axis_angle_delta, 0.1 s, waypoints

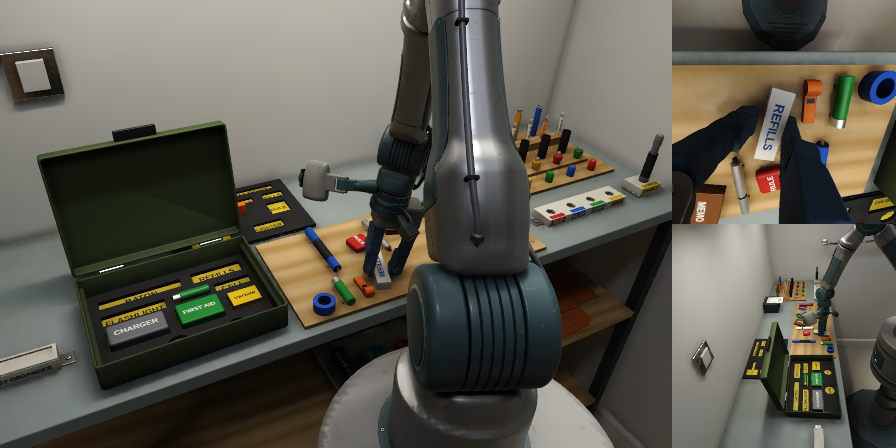R 450 -134 887, 5 15 -99, 29 94 16, 33. Base. Camera -265 309 1572, 73 -37 -57, -44 -90 2

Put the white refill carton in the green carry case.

position: 0.0 0.0 -0.1; rotation: -0.60 -0.79 -0.09 0.2; gripper: 2.4
base: 0.0 0.0 0.0
